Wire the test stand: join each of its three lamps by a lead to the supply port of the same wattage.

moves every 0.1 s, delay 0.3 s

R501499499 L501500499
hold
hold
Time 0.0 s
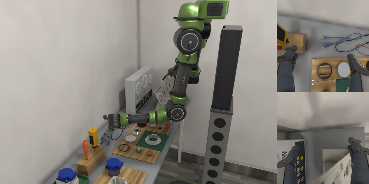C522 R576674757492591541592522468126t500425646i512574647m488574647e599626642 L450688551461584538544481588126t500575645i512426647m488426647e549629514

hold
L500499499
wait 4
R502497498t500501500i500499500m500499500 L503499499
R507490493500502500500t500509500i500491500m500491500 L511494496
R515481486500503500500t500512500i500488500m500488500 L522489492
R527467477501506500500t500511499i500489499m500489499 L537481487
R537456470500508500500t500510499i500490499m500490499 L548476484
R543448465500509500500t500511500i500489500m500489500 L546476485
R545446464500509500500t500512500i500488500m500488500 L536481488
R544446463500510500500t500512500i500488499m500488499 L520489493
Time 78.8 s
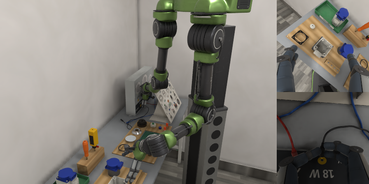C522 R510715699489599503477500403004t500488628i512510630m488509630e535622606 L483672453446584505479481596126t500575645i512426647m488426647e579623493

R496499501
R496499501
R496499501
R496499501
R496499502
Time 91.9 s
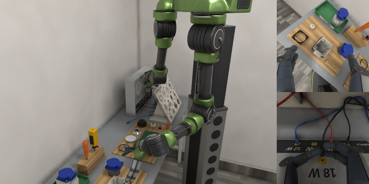C522 R520695723489599503473500404004t500488628i512510631m488509631e534618622 L483672453446584505479481596126t500575645i512426647m488426647e579623493

R496498501
Rt500507496
Rt500508495i500493496m500493496
Rt500509495m500492496
Rm500492495
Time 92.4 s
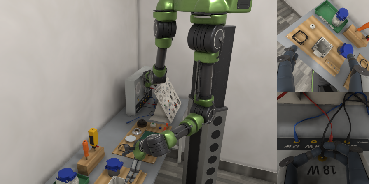C522 R517695724489599503473500404004t500488628i512510631m488509631e533618623 L483672453446584505479481596126t500575645i512426647m488426647e579623493

hold
Rt500508496
R498499500t500512492i500489493m500488493
R496499501t500515490i500487492m500486491
R494498502i500486492m500485491
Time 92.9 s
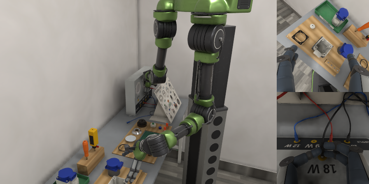C522 R517695724489599503473500404004t500489628i512510630m488509631e533618623 L483672453446584505479481596126t500575645i512426647m488426647e579623493

R492498503i500486491m500485490
R490498503
R489498504
R488498504
hold
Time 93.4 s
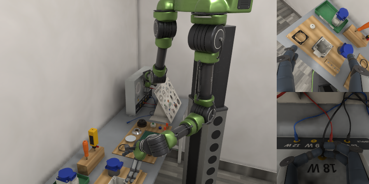C522 R516695724489599503473500404002t500490627i512510630m488509631e533617624 L483672453445584505479481596126t500575645i512426647m488426647e579623493

hold
R492498503
hold
hold
R497499501
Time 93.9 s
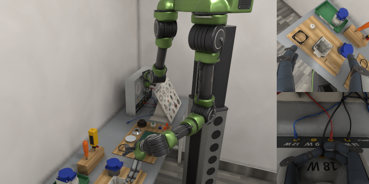C522 R515695725489599503473500404002t500490627i512510630m488509631e532617624 L484672453445584505479481596126t500575645i512426647m488426647e579623493

R501499499
R502499499
R502499498t500511493i500490494m500489493
Rt500504498i500496498m500496498
Rt500499500i500501500m500501500
